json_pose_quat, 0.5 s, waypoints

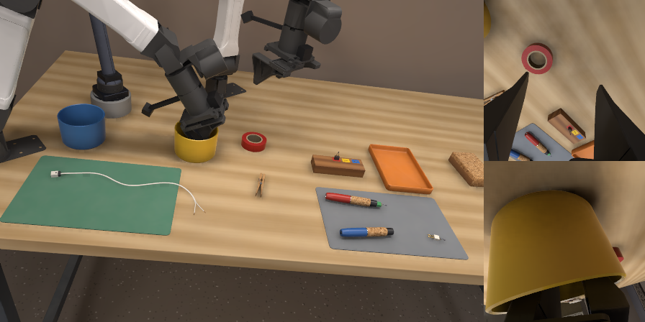R 270 91 843, 29 43 -86, -67 73 14, 22. L 284 265 981, -6 -1 -100, -1 100 -1, 75. Camera 879 -411 1379, -55 59 -59, 65 74 13
{"right": {"position": [0.270, 0.091, 0.843], "rotation": [0.218, -0.333, 0.904, 0.157], "gripper": 0.022}, "left": {"position": [0.284, 0.265, 0.981], "rotation": [0.030, 0.006, -1.000, 0.006], "gripper": 0.075}}

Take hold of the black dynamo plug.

{"right": {"position": [0.270, 0.091, 0.841], "rotation": [0.218, -0.332, 0.904, 0.157], "gripper": 0.002}, "left": {"rotation": [0.030, 0.007, -1.000, 0.006]}}
